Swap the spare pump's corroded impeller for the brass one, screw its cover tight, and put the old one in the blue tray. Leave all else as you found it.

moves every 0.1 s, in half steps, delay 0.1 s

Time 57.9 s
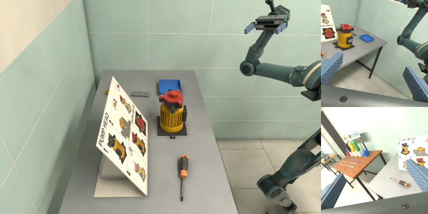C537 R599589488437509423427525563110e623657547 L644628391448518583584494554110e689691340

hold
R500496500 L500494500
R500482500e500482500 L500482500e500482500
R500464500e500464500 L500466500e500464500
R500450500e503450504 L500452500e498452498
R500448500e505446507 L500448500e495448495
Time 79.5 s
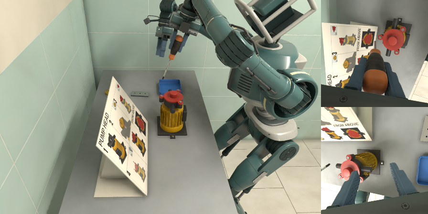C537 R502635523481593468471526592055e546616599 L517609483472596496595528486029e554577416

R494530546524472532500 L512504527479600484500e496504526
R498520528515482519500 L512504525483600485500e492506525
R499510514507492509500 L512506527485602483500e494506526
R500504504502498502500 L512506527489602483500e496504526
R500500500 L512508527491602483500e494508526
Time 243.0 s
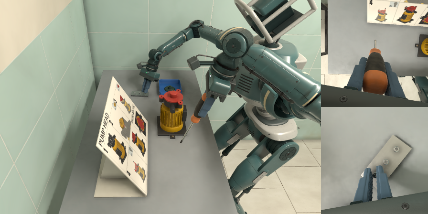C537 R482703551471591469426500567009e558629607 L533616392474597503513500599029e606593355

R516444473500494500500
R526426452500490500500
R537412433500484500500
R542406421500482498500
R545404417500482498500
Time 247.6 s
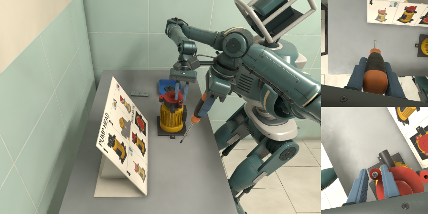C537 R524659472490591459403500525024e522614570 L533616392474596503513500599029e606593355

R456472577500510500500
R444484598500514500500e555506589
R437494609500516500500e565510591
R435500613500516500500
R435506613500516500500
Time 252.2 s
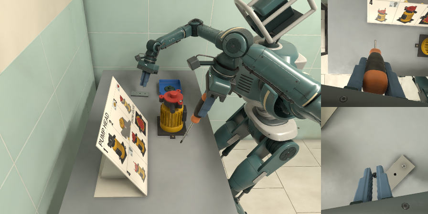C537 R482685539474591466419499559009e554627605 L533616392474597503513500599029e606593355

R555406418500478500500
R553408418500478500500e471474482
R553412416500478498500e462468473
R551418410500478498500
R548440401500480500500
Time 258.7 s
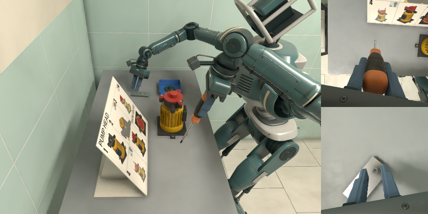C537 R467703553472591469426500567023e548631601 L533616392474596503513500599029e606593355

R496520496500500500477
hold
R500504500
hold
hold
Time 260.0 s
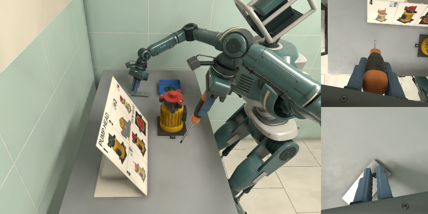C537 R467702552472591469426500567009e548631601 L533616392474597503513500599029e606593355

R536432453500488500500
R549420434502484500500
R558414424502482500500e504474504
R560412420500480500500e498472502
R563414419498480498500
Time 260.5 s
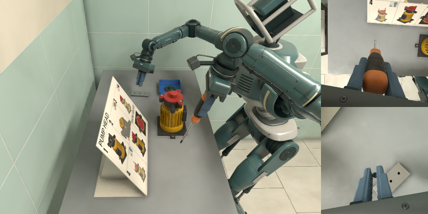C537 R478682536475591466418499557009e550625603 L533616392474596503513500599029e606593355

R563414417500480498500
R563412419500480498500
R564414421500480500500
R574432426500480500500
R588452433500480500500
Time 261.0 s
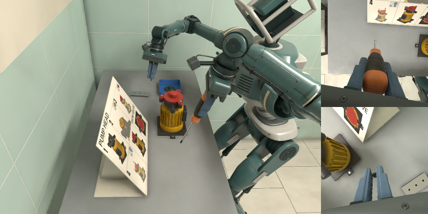C537 R495659515482591462409499542009e544619598 L533616392474597503513500599029e606593355

R603476444500480498500
R610496452500482498500e494486494
R599512464498484500500e500490498
R578518472498488500500
R545514483500492498500
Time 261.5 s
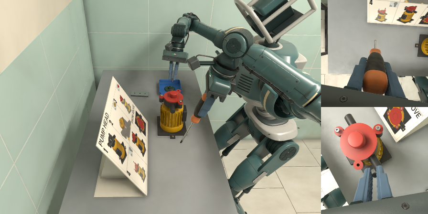C537 R519655502488591460404499528009e542616597 L533616392474597503513500599029e606593355

R519508491
hold
hold
hold
R498500494
R497502486
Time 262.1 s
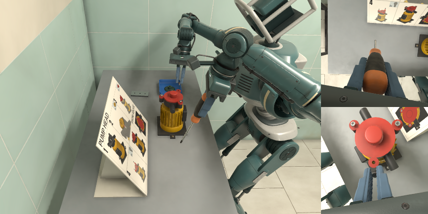C537 R525657500490591460403500524009e541617596 L533616392474596503513500599029e606593355

R496506478
R494510473
R496514480498500500500
R497516488
R498518496
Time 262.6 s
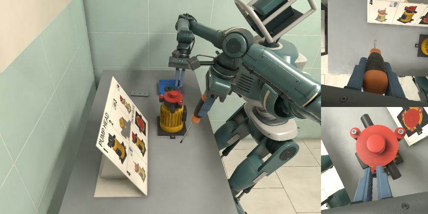C537 R524659494490591459403500524009e537617592 L533616392474597503513500599029e606593355

R500516498500500502500
R500512500
R500506500
hold
hold
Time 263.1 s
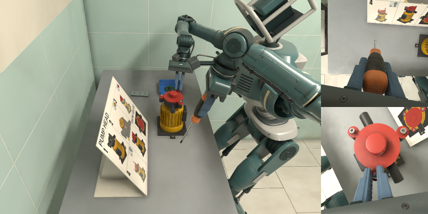C537 R524663494489591459403500524009e536618591 L533616392474596503513500599029e606593355

R500500500500500500515
hold
hold
hold
R500496502 L499498516504488496500
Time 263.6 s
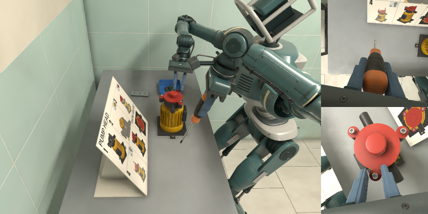C537 R524663494489591459403500524024e536618591 L533616392474596503513500599029e606593355

R500486502 L497496544511470493500
R498470504500502500500 L494496578515448487500
R496452506500504500500 L492496604519428483500
R486444523500514500500 L491496616522418482500e449432558
R470450548500528500500 L491494620520414481500e451430568
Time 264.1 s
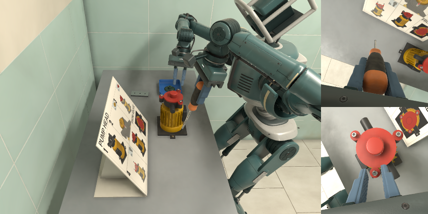C537 R524655495488591459404500527024e537616591 L531616410482598505470490595029e599585360

R454460575500542500500 L491494620517412483500e452432576
R442470594500552500500 L489496619515410483500e453436583
R438476603500556500500 L489498619511410483500e457440591
R438478605500558500500 L489496619509412483500e458446599
R442480596500554500500 L487498617507412483500e463454607
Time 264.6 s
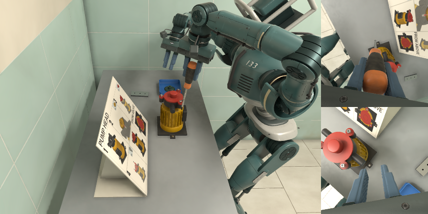C537 R508645520471590469427500569024e553616604 L528614445494600507406492534029e584564387

R452482580502546500500 L487498617505410484500
R467488558502534500500 L491506610503410488500
R482492531500518500500 L496518596503410492500
R493496510500506500500 L499532566502418496500
L500546528500432500500e516482551
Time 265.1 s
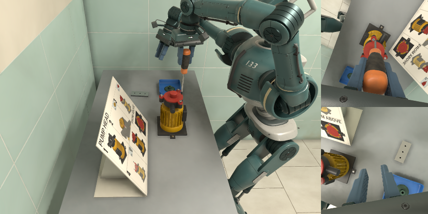C537 R501642533464590477447501585024e557617607 L526617470498600507408500462029e579557410

R500500498 L500542504500454500500e521482536
L500522498e515490517
L500506498500496500500
hold
R500500500
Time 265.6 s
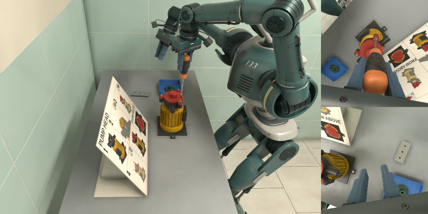C537 R501642533464591477447500585024e557617607 L526624472496600506421500438029e582554419

L500498500
L500500500
L500506500
L500516498
L500520498
L500520500502504500500
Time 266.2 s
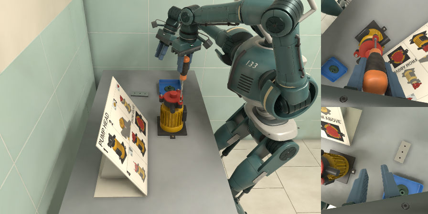C537 R501642533464591477447500585024e557617607 L526626472496600506421500438029e582554418

L500512502502528500500
L502506500500560500500
L502506500500590500500
L502506500500610500500
L502506500500620500500
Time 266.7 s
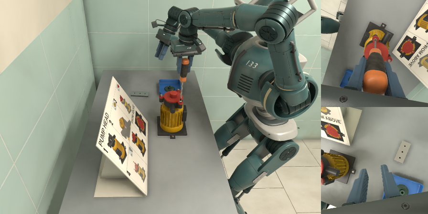C537 R501642533464590477447500585024e557617607 L526627472498600507401500483029e577557414

L502506500500622500500e454538474
L502506498500622500500
L502506498500622500500
L502506496500622500500
L502506496500624500500
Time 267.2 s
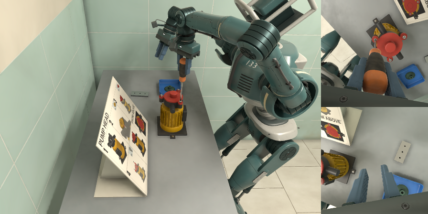C537 R501642533464590477447500585024e557617607 L527627472505600504440500580029e566567407

L500506496500622500500e468534498
L500506498498622500500
L500506498498622500500
L498506496498624500500
L498506496500624500500e478530498
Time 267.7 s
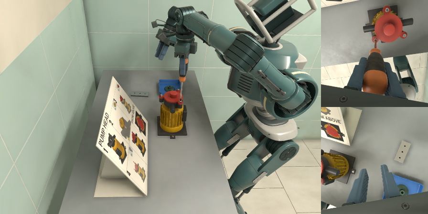C537 R501642533464590477447500585024e557617607 L527627471505600497545500589029e558576406

L498506496498622500500
L498506498498622500500
L498508498498622500500
L498508498498622500500e485526493
L498508498498622502500e487526491
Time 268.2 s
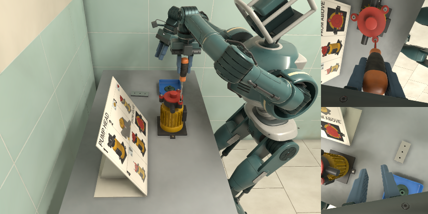C537 R501642533464590477447500585024e557617607 L526628471499600494600501500029e552584405

L496508500498622500500e489526489
L496508500498622500500e497512488
L498508500498624500500e497512486
L498508502500624502500e491524487
L498508502500622500500e487534489
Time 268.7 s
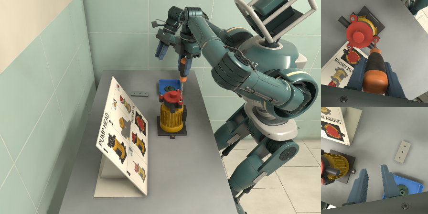C537 R501642533464590477447500585024e557617607 L526628471493600498534501406029e550589402

L498508502498622500500e495520488
L500508502500622502500e497516488
L502508502500620502500e493524489
L500508502500604500500e488530495
L500508500500580500500e490524497
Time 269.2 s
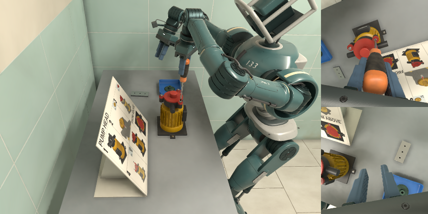C537 R501642533464590477447500585024e557617607 L526628472494600505442500419029e549593400

L500508500500546500500
hold
hold
hold
L500496502
L500488502500494500500
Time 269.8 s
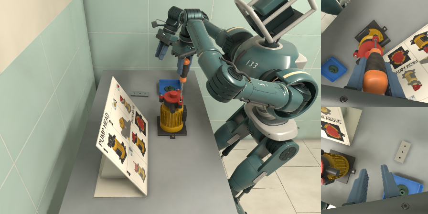C537 R501642533464590477447500585024e557617607 L526628472495600507422500438029e548596399

L500486500500452500500
L500490498500406498500
L500496498500382498500
L498498498500378498500e517462507
L500500498500378498500
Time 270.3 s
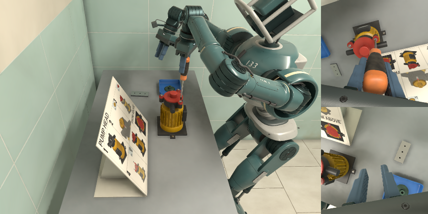C537 R501642533464591477447500585024e557617607 L526626471493600503467501405029e550591401

L500498498500378498500
L500500498500378500500e517464513
L502500498500378500500
L502500498502378500500
L502500500502378500500e519468514
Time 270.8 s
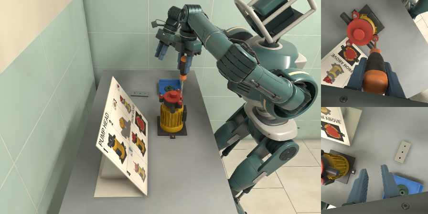C537 R500642533464590477447500585024e557617607 L526626471495600495571500429029e554581404

L502500500500376498500
L502498500500376498500
L502498500500378500500e521470514
L502498500500378500500
L502500500500378500500
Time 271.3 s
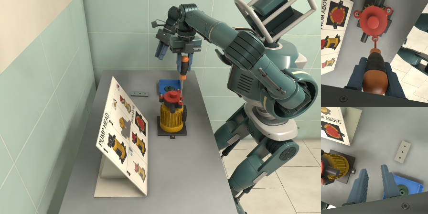C537 R500642533464591477447500585024e557617607 L526625471502600493594500533029e559573407

L502500502500378498500e527472510
L502500502500378498500
L502498502500378500500
L500500502500378500500e533468511
L500500502500378500500
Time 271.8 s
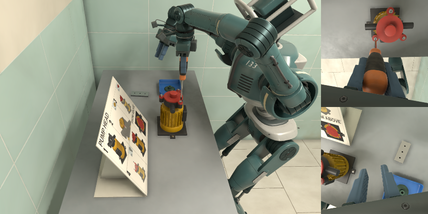C537 R501642533464591477447500585024e557617607 L527625471507600499511500599029e566566410

L500500502500378498500
L500500502500378498500e542468523
L498500502500378500500
L498498502500378500500e531480514
L498498500500378498500e518490503
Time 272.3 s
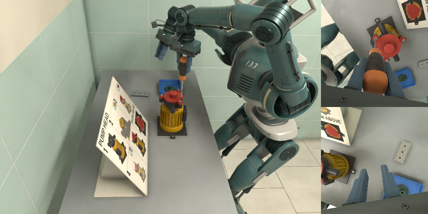C537 R501642533464591477447500585024e557617607 L527625472503600507410500543029e578557416

L496500498500378498500
L498502500500378498500
L500504500500386500500
L498512498500428500500
L498518498500480500500
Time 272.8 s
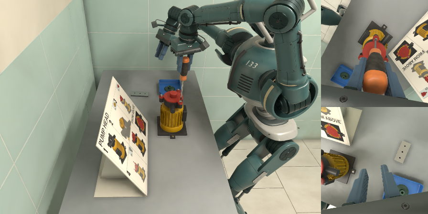C537 R501642533464591477447500585024e557617607 L526626472496600507414500448029e585553423

L500514500500546500500
L504508500498596500500e450526444
L504506500498620500500e435540431
L502506498500624498500
L502506498500624498500
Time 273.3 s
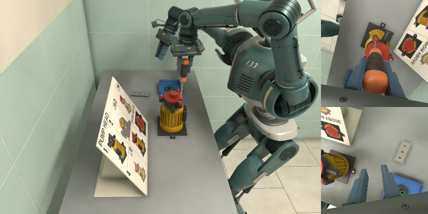C537 R501642533464590477447500585024e557617607 L526627472498600507401499490029e578556416

L502506498500626500500
L502506496500626500500
L502506496500624498500e459538485
L500506496500624500500
L502506496498626500500
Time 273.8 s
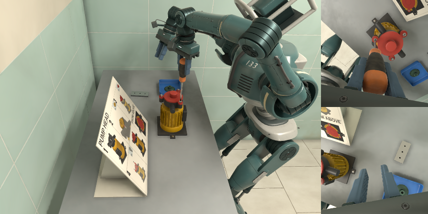C537 R501642533464591477447500585024e557617607 L527628472505600504447499585029e566567408

L500506496498626500500
L500506496498626500500e476526500
L498506496498624500500
L498506496498624500500e478526496
L498506496498626500500
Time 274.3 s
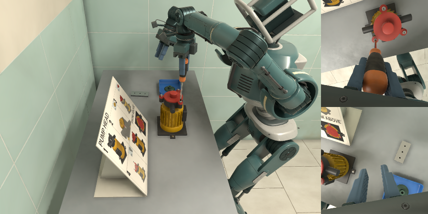C537 R501642533464590477447500585024e557617607 L527628471504600496563501578029e558576406

L496506498498626500500
L496506498498624500500e481530492
L496506498500624500500
L496506498500626500500
L498506500500626500500e483532487
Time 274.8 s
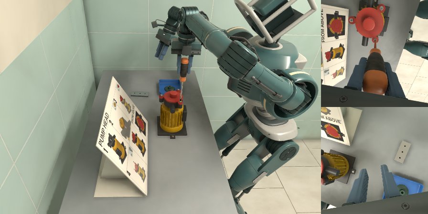C537 R501642533464590477447500585024e557617607 L526628471498600493599501488029e554582405

L498506500498624500500
L498508502500624500500
L498508500500624500500
L498508502500624500500e489532487
L498508502500626500500e499514486
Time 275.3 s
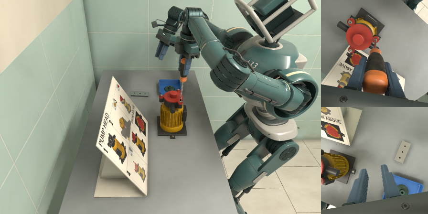C537 R501642533464590477447500585024e557617607 L526628471493600498532501405029e550590402

L500508502500626500500e497516488
L500508502500624500500e491528491
L500508502500616500500
L500508502500576500500
hold
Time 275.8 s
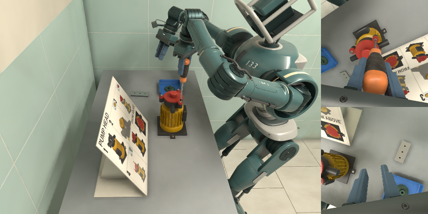C537 R501642533464591477447500585024e557617607 L526628472495600505430500428029e548595400

L500508500
hold
L500506500
L500496500
L500488500500494498500
L498486498500452498500
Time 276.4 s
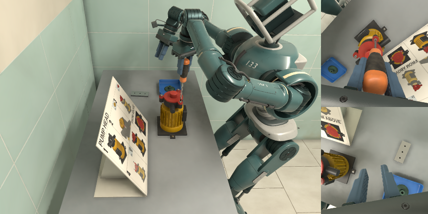C537 R500642533464591477447500585024e557617607 L526628472495600506422500438029e548596400

L498490498500406498500
L498496498500382500500e518462501
L500498498500378500500
L500500498502378500500
L500500498502378498500
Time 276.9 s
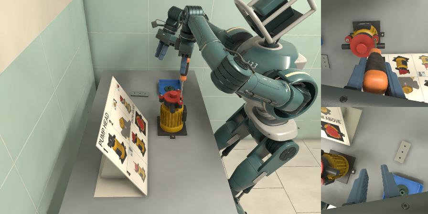C537 R501642533464591477447500585024e557617607 L526626471493600501489500401029e551589401

L500500498502378498500e517462513
L500500498500378498500
L502498498500376500500
L502500498500376500500
L502500500500378500500e521468516
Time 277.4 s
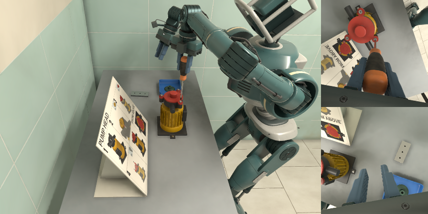C537 R501642533464590477447500585024e557617607 L526626471496600495585500447029e555580404

L502500500500378498500
L502498500500378498500
L502498500500378500500e523470512
L502500500500378500500
L502500502500378500500
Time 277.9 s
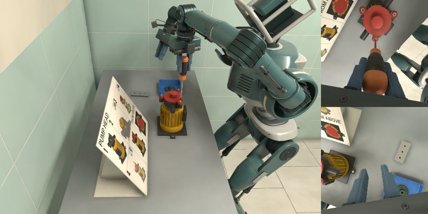C537 R500642533464591477447500585024e557617607 L526626471504600494578500562029e562571409

L502500502500378500500e527470510
L502498502500378500500
L502498502500378500500
L500500502502378498500e537468515
L498500502502378498500
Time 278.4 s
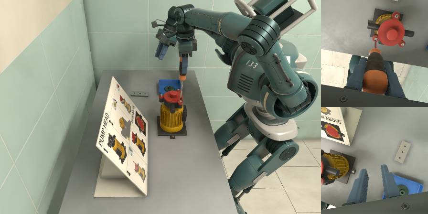C537 R501642533464591477447500585024e557617607 L527626471507600501478500597029e570563411

L498500502500378500500
L500500502498378500500
L500500502500378498500e533478519
L498498502500380498500e520488506
L496500500500382498500
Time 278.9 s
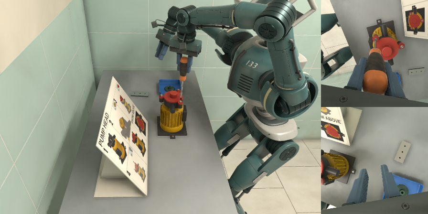C537 R501642533464591477447500585024e557617607 L526626472502600507403500522029e579556416

L496502500500382500500
L500504500500384500500
L500510498500422500500
L500516498500476500500
L500514500500540500500
